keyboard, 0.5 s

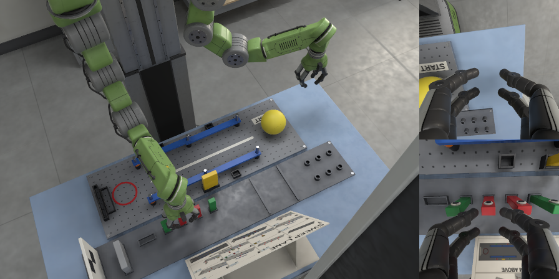R -156 1231 439, 0 100 0, 90 0 43, 33, tips 18 -24 147, 18 25 147, -18 24 147, -18 -24 147. L 337 1184 987, 0 100 0, 96 0 29, 32, tips 18 24 147, 18 -24 146, -18 -24 147, -18 24 146. Base. Camera 1325, -4 85 52, 100 5 0

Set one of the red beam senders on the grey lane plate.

R> d1 f16 L> x1
